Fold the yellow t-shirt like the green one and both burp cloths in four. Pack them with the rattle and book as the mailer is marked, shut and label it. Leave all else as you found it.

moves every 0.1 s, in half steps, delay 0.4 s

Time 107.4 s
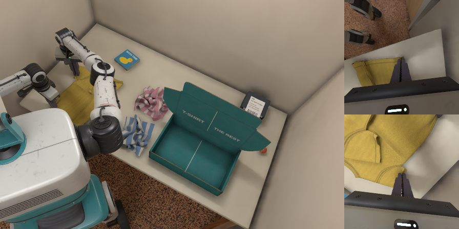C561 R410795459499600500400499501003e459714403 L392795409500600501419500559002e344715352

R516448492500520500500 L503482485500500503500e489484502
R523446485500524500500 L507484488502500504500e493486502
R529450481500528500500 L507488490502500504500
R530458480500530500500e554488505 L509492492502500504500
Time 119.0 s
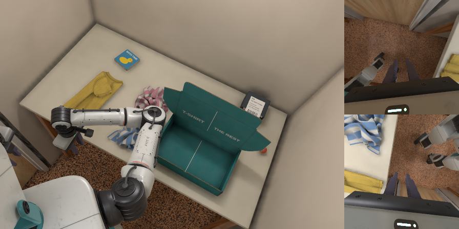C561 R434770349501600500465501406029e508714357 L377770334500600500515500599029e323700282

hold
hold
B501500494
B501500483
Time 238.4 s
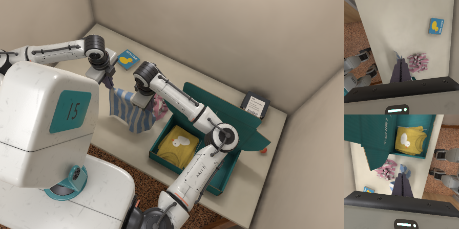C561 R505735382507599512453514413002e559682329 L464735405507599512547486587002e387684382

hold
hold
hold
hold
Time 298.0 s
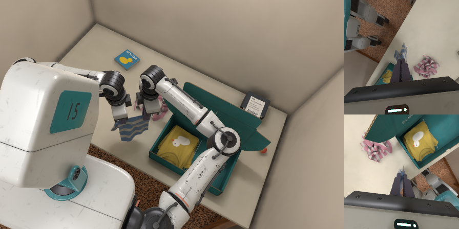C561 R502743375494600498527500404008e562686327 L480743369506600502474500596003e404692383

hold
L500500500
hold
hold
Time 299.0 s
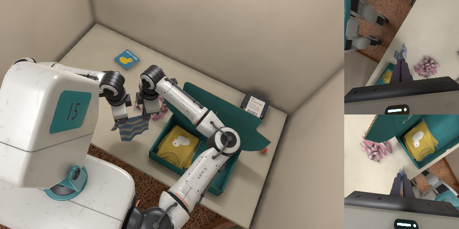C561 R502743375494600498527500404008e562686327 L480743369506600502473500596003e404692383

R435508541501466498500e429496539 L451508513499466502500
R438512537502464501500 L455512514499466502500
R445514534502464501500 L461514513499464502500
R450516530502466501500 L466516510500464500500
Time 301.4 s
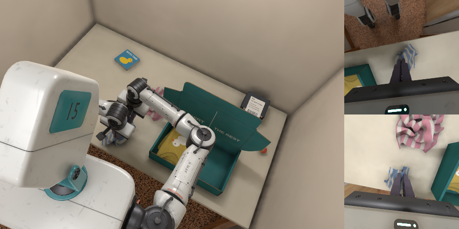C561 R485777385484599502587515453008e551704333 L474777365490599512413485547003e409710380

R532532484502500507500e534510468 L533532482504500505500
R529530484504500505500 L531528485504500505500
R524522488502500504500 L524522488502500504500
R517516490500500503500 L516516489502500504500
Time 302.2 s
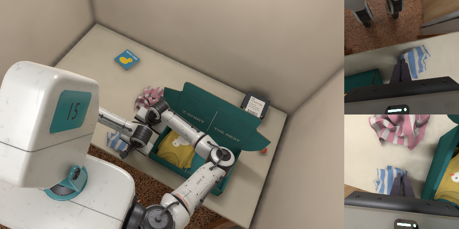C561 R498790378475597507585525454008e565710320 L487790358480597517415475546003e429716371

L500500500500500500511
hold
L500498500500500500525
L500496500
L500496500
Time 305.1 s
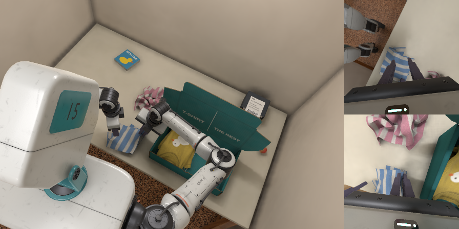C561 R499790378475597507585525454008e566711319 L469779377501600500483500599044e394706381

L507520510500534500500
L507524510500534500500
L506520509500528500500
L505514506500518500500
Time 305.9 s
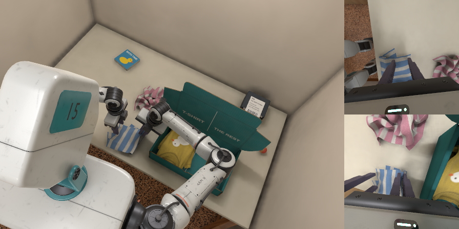C561 R499790378475597507585525454008e566711319 L471787382500600500533500594044e397708381

L503518502
L505536504497500500500
L503536500496500502500e512512497
L500526500e507506498
L502514501
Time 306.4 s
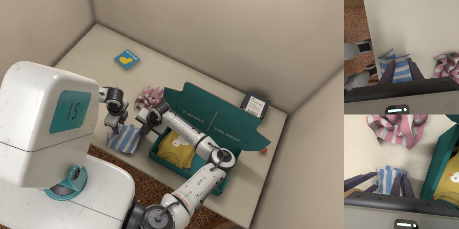C561 R499790378475597507585525454008e566711319 L472788382500600500536500593044e398709381

L500508500501500498492
L498506499
L498506496500500500490
L498506493
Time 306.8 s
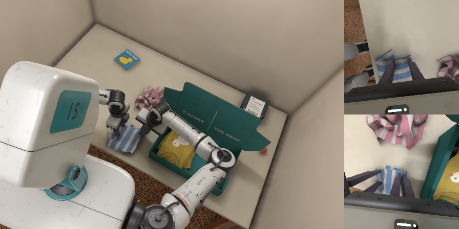C561 R499790378475597507585525454008e566711319 L472794382499600498536503593044e400711380

L496506489
L494506491502498501490
L494506491500500500490
L494508491500500500490
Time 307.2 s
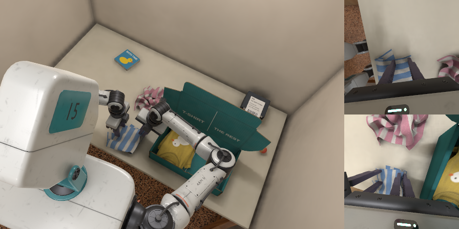C561 R499790378475597507585525454008e566711319 L472794382500600498536502593044e399711380

L494508488500500500490
L494508491499500502493
L494508491499500502493
L494508491
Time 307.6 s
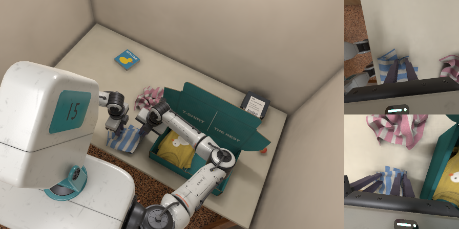C561 R499790378475597507585525454008e566711319 L472794380500600498536502593015e398711380

L493508492
hold
hold
hold
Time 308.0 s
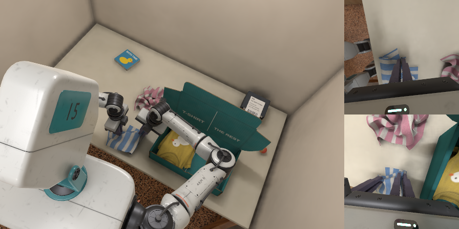C561 R499790378474596507585526454009e566711319 L472794379500600498536501593006e398711380

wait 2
R502486501 L495492496500500503500
R502470501 L494472498
R502452501 L498446503502500501495
R500438500 L498430503
R499430502 L498422503500500500500
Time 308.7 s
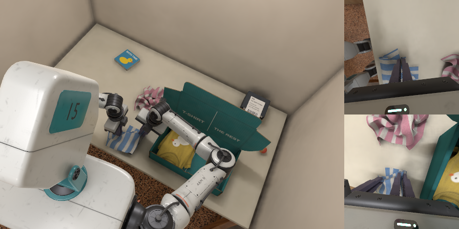C561 R499790378474596506585526454009e566711319 L471794378500600498536501593005e398711380

R497426500500500500500 L498418503500500500500e493452510
R499418502 L496412502
R499412502e501456508 L496406502
R498418503e502454507 L494414501
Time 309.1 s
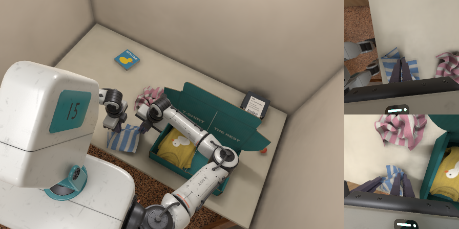C561 R498778378474596507585526454009e567705320 L471781379500600500536500593005e396704382

R495434504 L493430502
R490462507 L487462508
R483490513 L481490513
R473512520 L472512521
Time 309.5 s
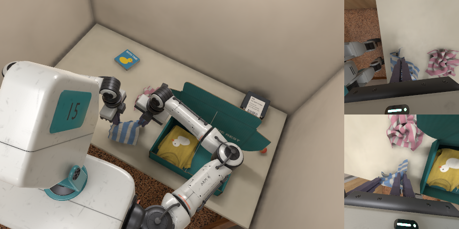C561 R498760379474596507585526454009e568696321 L471761379500600500536500593003e395694383

R465524527 L464524526
R466532530 L465534527
R473538527 L471538526
R477544525 L474544525
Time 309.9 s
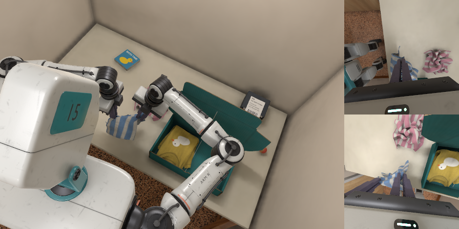C561 R495753381474596507585526454009e565694324 L467754381500600500536500593003e391692383

R478548526 L477550525
R478550526 L477552525e482514494
R478550526 L477552525
R478550523 L476550522
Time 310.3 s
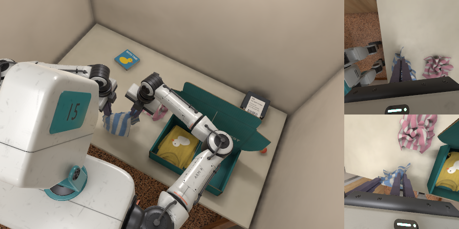C561 R488760386474596506585526454009e558698330 L460762387500600499536501593003e385696382

R477548521 L475550521
R479544522 L476548522
R478544523 L476548522
R477544521 L475550521
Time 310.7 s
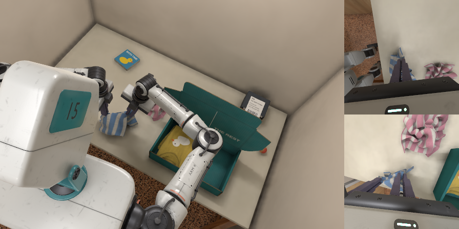C561 R482770392474596506585526454009e550703333 L455773393500600499536501593003e381700381

R477542521 L475548521
R483536517 L479540515
R489526512 L484528511
R496514505 L492516507
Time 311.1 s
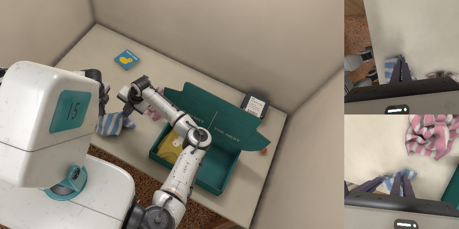C561 R477780397474596506585526454009e543708336 L450783397500600499536501593003e378704379

R500506503 L496506502502500501500
hold
hold
hold
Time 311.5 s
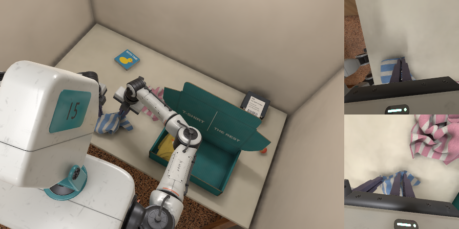C561 R473786399474596506585526454009e538711337 L446791400500600499536500593003e376707378

R503500500501500498510
R506500499501500498523
R508498499
R510498497
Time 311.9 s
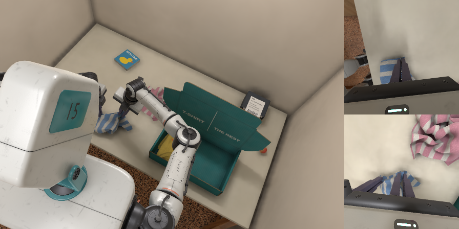C561 R473786400474596507585526454009e538711337 L446791400500600500536500593003e376707378

R504498498
hold
R500500500
hold
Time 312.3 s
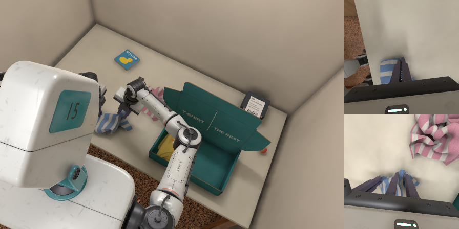C561 R475786399475596507585526454032e539710337 L446791400500600500536500593003e376707378

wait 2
R504490495500508497500
R507478490498516493508e510476503
R511468486498524489500
R513464482498530486512
R513472482495532486500
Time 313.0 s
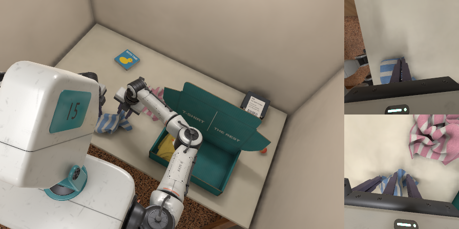C561 R475786399475596507585526454032e539710337 L446791400500600500536500593003e376707378

R512484484494532488500
R508494486495534494500
R507500488495536496500
R507500488494536498500
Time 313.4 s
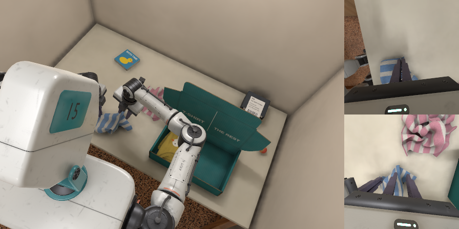C561 R477778396485598510576518437037e541703338 L446791400500600500536500593003e376707378

R506500489494534498500
R504502491494534498500
R504502491494536498500
R504502491494536498500e496496502
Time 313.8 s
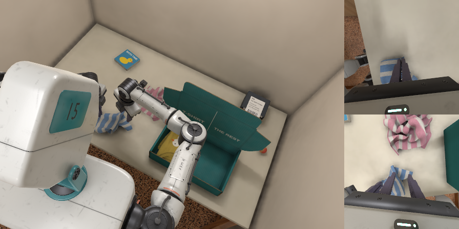C561 R479777393492599509559512420044e541702338 L446791400500600500536500593003e376707378

R504502491494536498500
R503502492494536498500
R503502492496536499500
R502502491497534498500
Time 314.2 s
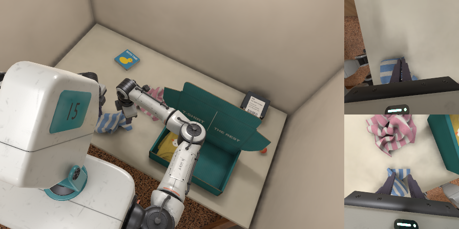C561 R480777391496600506535508407044e541703338 L446791400500600500536500593003e376707378

R502502491495534496500
R498502493496536499500
R498502493496536499500
R498504493498536499500
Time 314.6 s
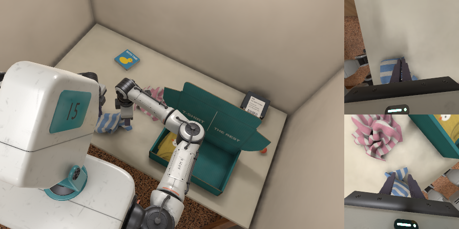C561 R481778389498600503505503400044e539703339 L446791400500600500536500593003e376707378

R496504495500536500500
R498506496500536500500e500500500
R498510496500536500500
R496510495500534500500
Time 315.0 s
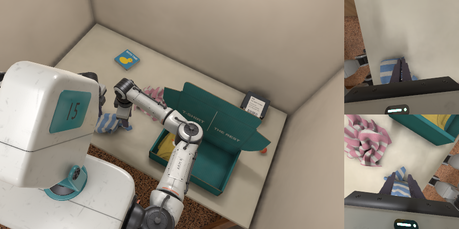C561 R481778387500600500477500403044e538704339 L446791400500600500536500593003e376707378

R495510494500534500500
R494512495500536500500
R494514495500536500500
R495514496500536500500
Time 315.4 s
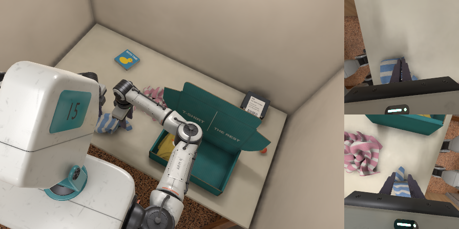C561 R480780386500600500454500411044e538705339 L446791400500600500536500593003e376707378

R495514496500534500500
R495510496500528500500
R497508498500520500500
R498504499500510500500
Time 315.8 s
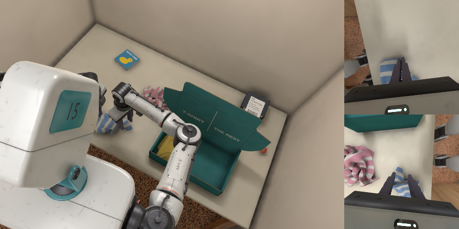C561 R479783385500600500429500430044e537708338 L446791400500600500536500593003e376707378

hold
hold
R505520494496488505500
R507540490493478510500e513516489
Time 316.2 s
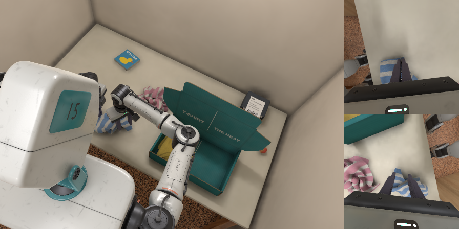C561 R478785384500600500417500444044e537710338 L446791400500600500536500593003e376707378

R506542495e506516492
R501534498500496503500e502514494
R498522499
R502510501
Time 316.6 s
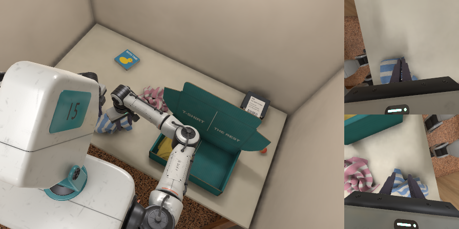C561 R479788383498600498420497440044e538712337 L446791400500600500536500593003e376707378

hold
hold
R500502500498500499489
hold
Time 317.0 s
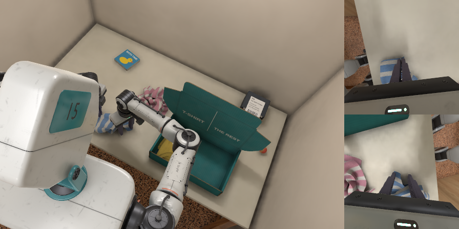C561 R479794383496600497423495437044e538714336 L446791400500600500536500593003e376707378

hold
hold
hold
hold
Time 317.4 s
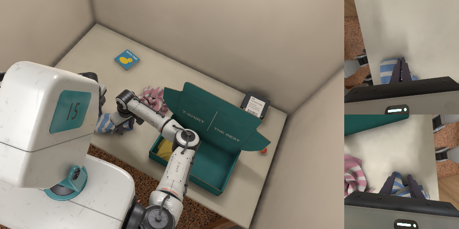C561 R479795383496600497423495437044e537714336 L446791400500600500536500593003e376707378

R502502501500500500491
R505502504
R508502506499500502491
R510502507
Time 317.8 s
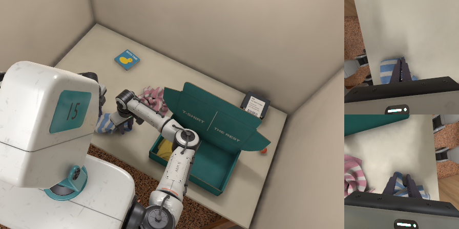C561 R479795383496600497423495437033e537714336 L446791400500600500536500593003e376707378

R508502506500500500494
R510502507
R510502507500500500495
R508502506
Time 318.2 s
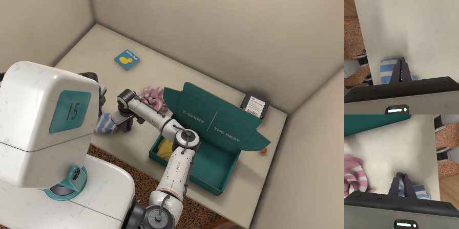C561 R481795384496600496423494437014e538714336 L446791400500600500536500593003e376707378

R505502504
R505502504
hold
hold
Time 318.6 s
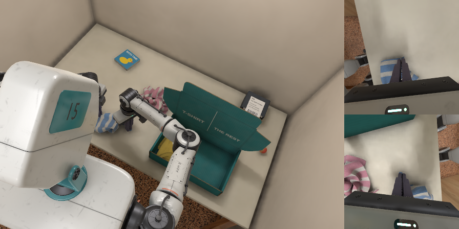C561 R482795385496600496423494437002e538714336 L446791400500600500536500593003e376707378

R502500501
hold
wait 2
R503488500501496498500 L502490501
R506474499502492497500 L502478501500502500500
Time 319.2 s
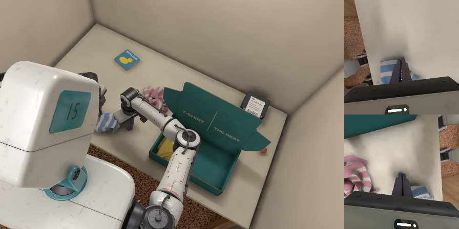C561 R483795386496600496423494437002e538714336 L446791400500600500536500593003e376707378

R511456498504488498500 L502464504500506500500
R515446496502486497500 L505454506500508500500
R518440496502484497500 L507448508500506500500e502470507
R520438497502482497500 L507446510500506500500
R524436495501482498500 L506442512500506500500
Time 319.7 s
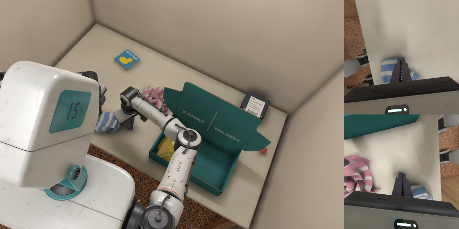C561 R484792386497600497425496434002e539712336 L446789401500600500536500593003e376706378

R528434496501484498500 L509438514500506500500
R532430497500484500500e526458495 L511436516499506502500
R535428496498484499500e530456490 L513432519499506502500
R538428496498484499500e528458489 L513430522500506500500
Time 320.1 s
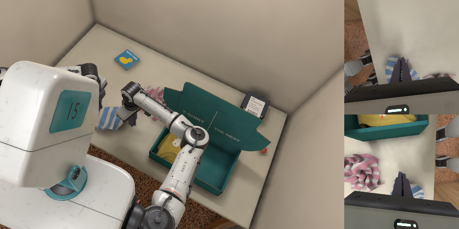C561 R488777385499600500434500424002e546704335 L448776403500600500541500591003e377699380

R536428499498484499500 L513430522500506500500
R532430504500486500500 L513432522500504500500
R531434505500492500500 L512436521
R528436509498496499500 L512438521502502501500
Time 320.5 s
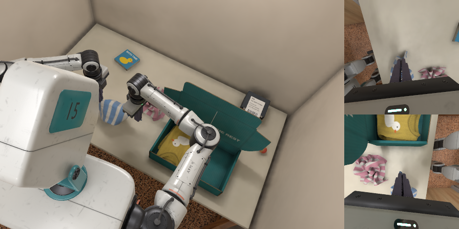C561 R495761384500600501444500417002e553694333 L450761407500600500545500589003e380692381

R526438509 L512438521
R524440511 L511440523e526466502
R526444512 L508444523e523464499
R522454511 L504456518
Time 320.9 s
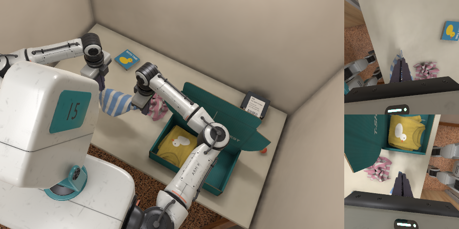C561 R503746385499600501452500412002e556687332 L453746411500600500548500588003e385686382

R516470509 L499470514
R512486504 L496484512
hold
hold
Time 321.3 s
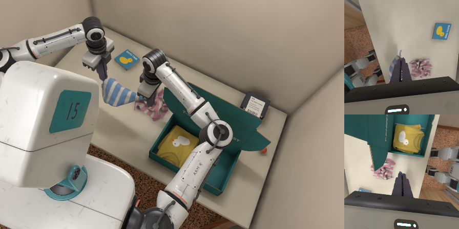C561 R507734387499600500452500412002e556682332 L457734415501600499548500587003e390681383

hold
hold
hold
hold
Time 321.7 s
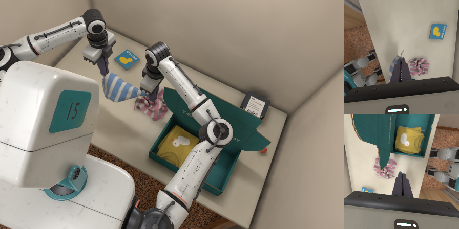C561 R508729389499600501452500412002e555680332 L458729416501600499549500587003e392678383

hold
hold
hold
hold
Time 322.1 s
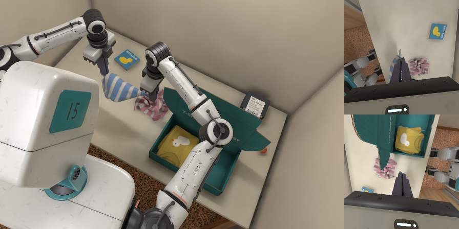C561 R508729389499600501452500412002e555680332 L458729416501600500549500587003e392678383

hold
hold
hold
hold
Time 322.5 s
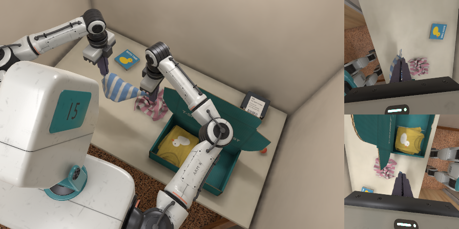C561 R508729389499600501452500412002e555680332 L458729416501600500549500587003e392678383

hold
hold
hold
hold
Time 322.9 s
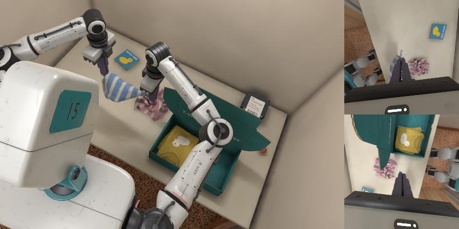C561 R508729389499600501452500412002e555680332 L458729416501600500549500587003e392678383

hold
hold
hold
hold
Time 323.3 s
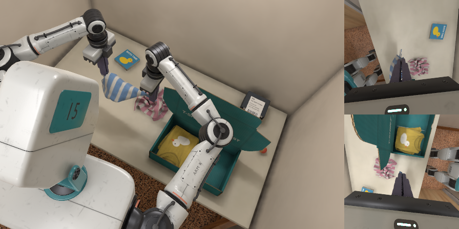C561 R508729389499600501452500412002e555680332 L458729416501600500549500587003e392678383

hold
L491504506500498503508
hold
hold
L489504504
